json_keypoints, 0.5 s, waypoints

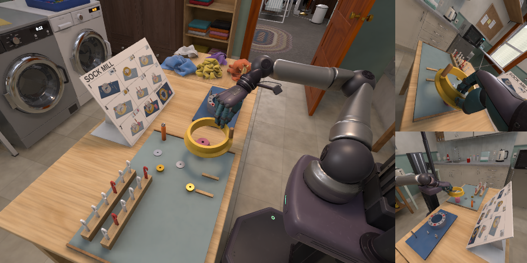R 423 -55 144, 12 27 -95, 42 86 30, 5, tips 15 35 123, 24 55 126, 7 55 125, -10 42 56, -22 41 52. Base. Camera 286 516 624, 28 -69 -67, -90 -43 7
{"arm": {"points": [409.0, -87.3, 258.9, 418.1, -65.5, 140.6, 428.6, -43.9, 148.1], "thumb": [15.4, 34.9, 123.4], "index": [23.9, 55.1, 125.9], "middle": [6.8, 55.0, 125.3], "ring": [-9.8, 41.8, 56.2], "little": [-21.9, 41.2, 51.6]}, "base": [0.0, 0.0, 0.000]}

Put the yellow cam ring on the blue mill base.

{"arm": {"points": [445.9, -251.9, 269.3, 454.8, -232.1, 150.9, 462.8, -214.5, 156.1], "thumb": [17.3, 50.3, 118.2], "index": [21.8, 45.0, 121.9], "middle": [5.8, 46.6, 120.8], "ring": [-10.3, 42.7, 55.6], "little": [-21.8, 42.0, 50.8]}, "base": [0.0, 0.4, 0.000]}
